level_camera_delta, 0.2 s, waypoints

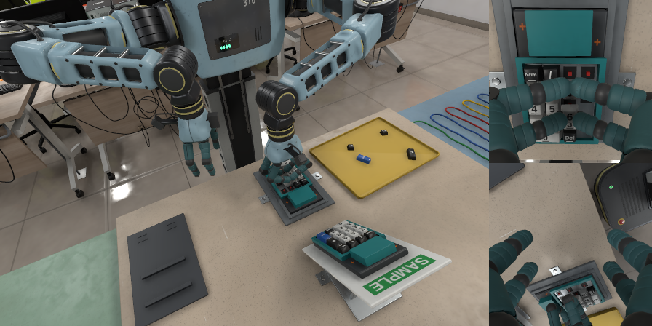R -146 408 425, 0 100 0, 4 0 100, 70, tips 19 -43 131, 19 43 131, -19 43 131, -19 -43 131. L 45 501 411, 7 99 -16, -92 0 -39, 0, tips 19 7 108, 19 -7 108, -19 -11 109, -19 10 109. Base. Camera 543, -9 72 69, 99 13 0

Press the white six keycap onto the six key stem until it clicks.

R500500500500500500500t500499499i500501500m500500500r500500500 L500511499t500499499i500501500m500502499r500497498 B500500500
